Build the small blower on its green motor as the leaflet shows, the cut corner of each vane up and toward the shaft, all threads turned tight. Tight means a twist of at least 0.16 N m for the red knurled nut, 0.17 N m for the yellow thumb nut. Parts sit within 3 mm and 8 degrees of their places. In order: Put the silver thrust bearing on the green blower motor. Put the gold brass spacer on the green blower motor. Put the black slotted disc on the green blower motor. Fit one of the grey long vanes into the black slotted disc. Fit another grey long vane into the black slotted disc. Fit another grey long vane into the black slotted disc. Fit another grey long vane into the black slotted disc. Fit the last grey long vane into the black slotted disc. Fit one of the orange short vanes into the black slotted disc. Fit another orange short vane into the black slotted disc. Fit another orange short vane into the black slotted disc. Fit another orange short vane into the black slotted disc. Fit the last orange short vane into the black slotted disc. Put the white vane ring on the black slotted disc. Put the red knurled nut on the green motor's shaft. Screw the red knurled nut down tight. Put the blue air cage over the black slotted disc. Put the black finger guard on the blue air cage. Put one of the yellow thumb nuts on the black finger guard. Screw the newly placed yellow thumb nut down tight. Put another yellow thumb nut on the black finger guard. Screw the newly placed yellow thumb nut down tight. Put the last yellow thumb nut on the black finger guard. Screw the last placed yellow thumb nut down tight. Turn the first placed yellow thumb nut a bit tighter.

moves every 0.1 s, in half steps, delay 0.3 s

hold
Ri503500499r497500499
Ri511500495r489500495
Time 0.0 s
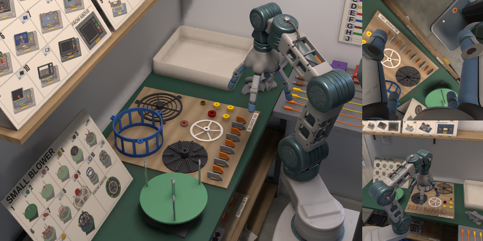C541 R554778601500600500465500406160t500407658i593500658m500593658r407500658e593737545

Ri518500490r482500490
Ri521500487r479500487
hold
Ri512500491r488500491
Ri509500493r491500493
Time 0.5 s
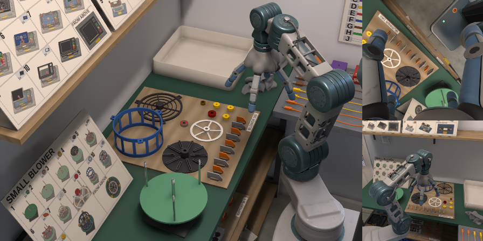C541 R554778601500600500465500406160t500407658i609500649m500593658r391500649e593737545

Ri507500494r493500494
Rt500501500m500499500
R497504502t500512500m500488500
R491510505
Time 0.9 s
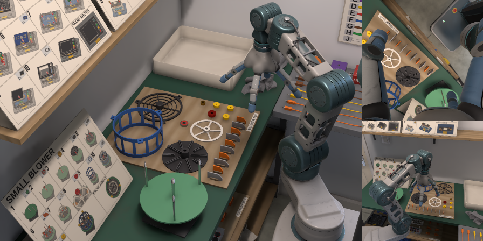C541 R554778601500600500465500406160t500407658i623500639m500593658r377500639e593737545

R490512506t500511499m500489499
Rt500511499m500490499
Rt500512500m500489500
Rt500512500m500488500
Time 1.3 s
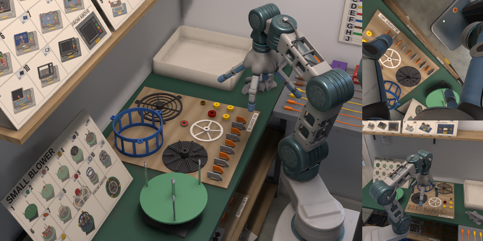C541 R553780602500600500465500406143t500419658i624500638m500581658r376500638e592737546

Rt500513500m500488500
Rt500512500m500488500
Rt500512500m500488500
R500494500t500512500m500488500
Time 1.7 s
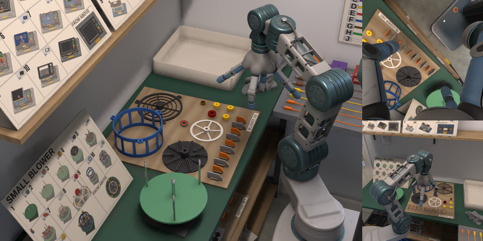C541 R552780602500600500465500406114t500435657i624500638m500568658r376500638e592737546

R500480500t500512500m500488500e500482500
R500464500t500512500m500488500e500464500
R500454500t500512500m500488500e498454501
R500452500t500512500m500488500e498456501
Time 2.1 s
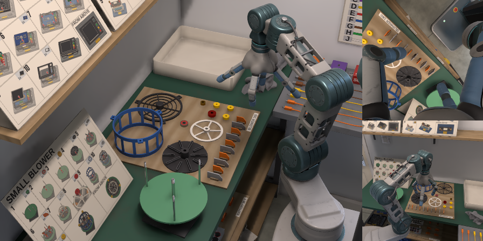C541 R553778602500600500465500406084t500451657i624500638m500554658r376500638e592736546

R500456500t500512500m500487500e500458500
R500468500t500505500m500487500e502460499
R500484500t500505500m500493500e502476499
Rt500503500m500494500
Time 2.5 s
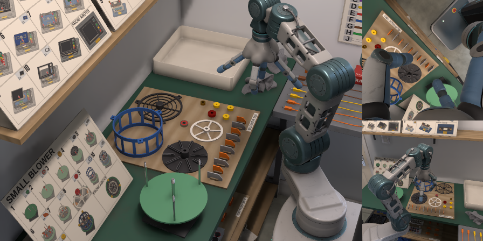C541 R553768602500600500465500406054t500466658i624500638m500539658r376500638e592726546

R500500500t500503499m500496498
Rt500508497i497500503m500488495r503500503
Rt500503499i499500501m500496499r501500501
Rt500505499i497500502m500492498r503500502 B499500500
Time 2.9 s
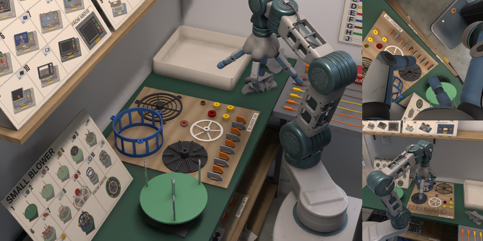C541 R553766602500600500465500406040t500471657i624500638m500530657r376500638e592723546

Rt500506497i495500505m500490496r505500505 B493500496
Rt500496501i502500498m500505502r498500498 B482500489
Rt500494503r497500497 B469501481
B458501474
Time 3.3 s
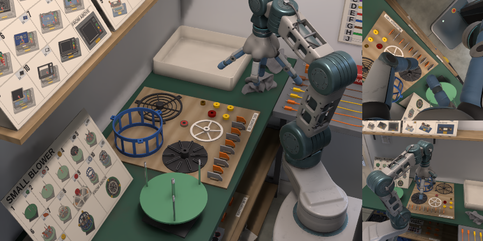C541 R553767602500600500465500406024t500478655i621500641m500520654r379500641e593723545

Rt500498501 B449501470
R502500499 B443502467
B440502464
B439502465
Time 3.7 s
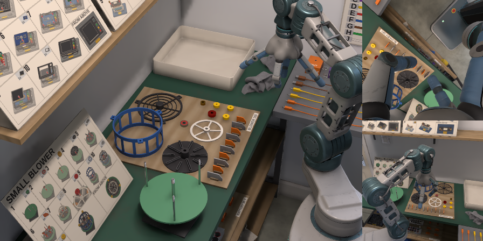C541 R581767598500600500457500410037t500472658i624500638m500528657r376500638e612723540

B442502467
B448502469
B456501475
B466501482
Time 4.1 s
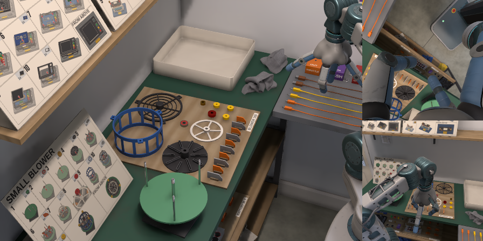C541 R612766591500600500448500414038t500472657i624500638m500528657r376500638e640723528

R496500500 B478500489
B492500495
B504500492
B514500479
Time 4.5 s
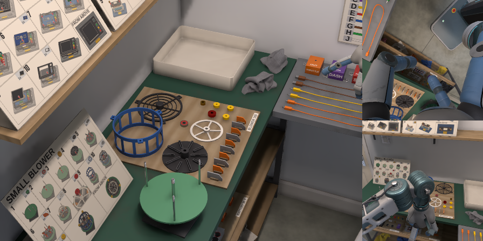C541 R632766584500600500443500418038t500472657i624500638m500528657r376500638e655723520

R501500502 B523499463
B530499449
B536498440
R501500502 B541498433
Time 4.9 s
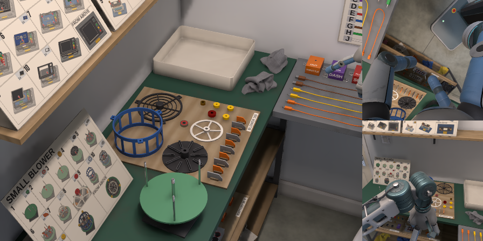C541 R633766589500600500439500421038t500472657i624500638m500528657r376500638e653723524

B544497430
B544497430
B542497433
B538498440
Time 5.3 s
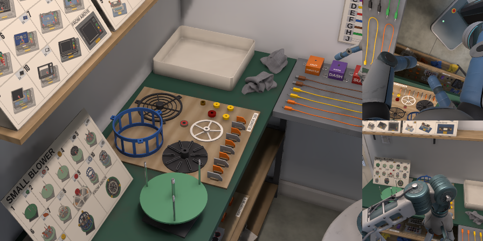C541 R642766607500600500422500437038t500472657i624500638m500528657r376500638e647723536

B533498449
B526499460
R499500498 B517499474
B508500489
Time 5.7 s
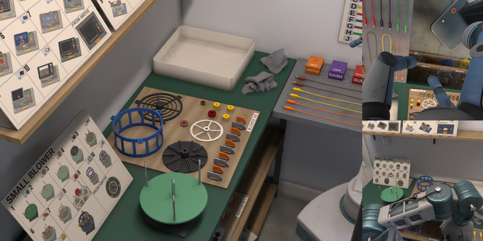C541 R652766619500600500412500452038t500472657i624500638m500528657r376500638e645723549

B503500503
B504500515
R498500501 B509500527
B513500538
